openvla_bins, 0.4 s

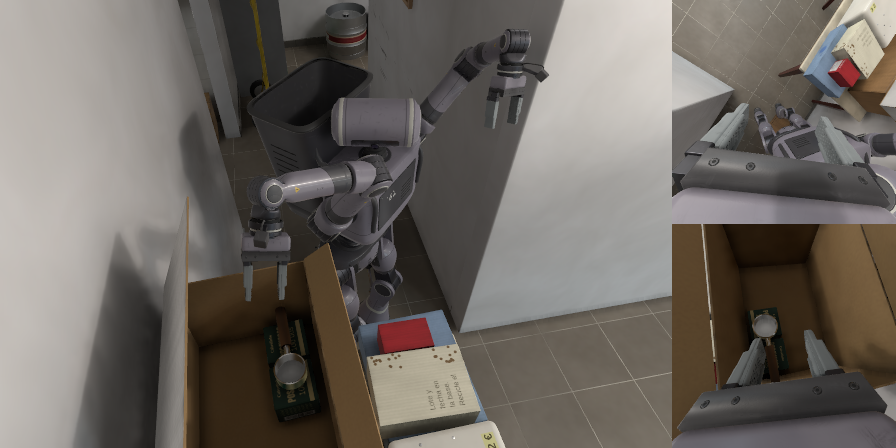R -147 142 933, -4 98 18, -97 0 -25, 56. L 466 -289 1278, -2 91 42, -81 24 -54, 94. Camera 2182, -4 -68 -73

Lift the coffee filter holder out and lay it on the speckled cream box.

140 163 168 166 147 107 152 128 128 128 128 128 128 255
